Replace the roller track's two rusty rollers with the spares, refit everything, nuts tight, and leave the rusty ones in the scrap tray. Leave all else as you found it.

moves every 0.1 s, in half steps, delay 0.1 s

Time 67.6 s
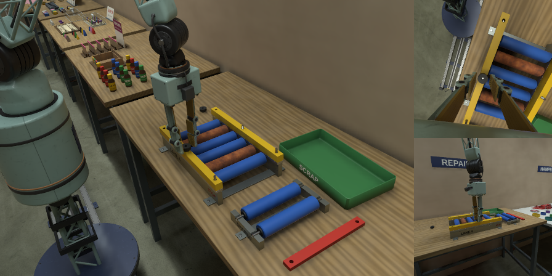C532 R468646484500600500580500560043e429451497

R500500500500578500500
R500502500500578500500
R500502500500580500500
R498500500500580500500
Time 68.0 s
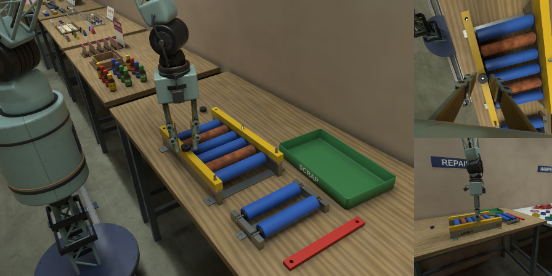C532 R468646484500600500600500505043e429451496

R500500500500578500500
R500500500500578500500
R500500500500578500500
R500500500500578500500
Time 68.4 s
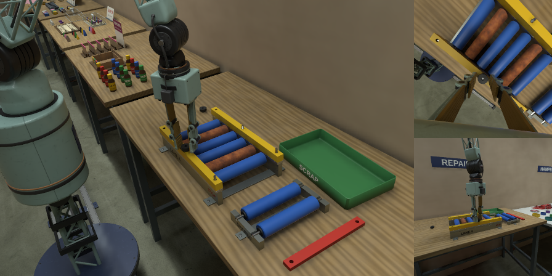C532 R468646483500600500580500440043e429451496

R500500500500578500500
R500500500500578500500
R500500500500578500500
R500500500500578500500
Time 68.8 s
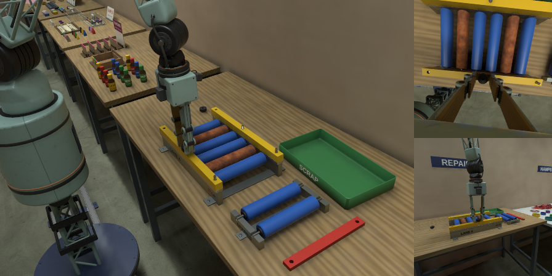C532 R468646484500600500539500408043e429451496

R500500500500578500500
R500500500500578500500
R500500500500578500500
R500502500500578500500
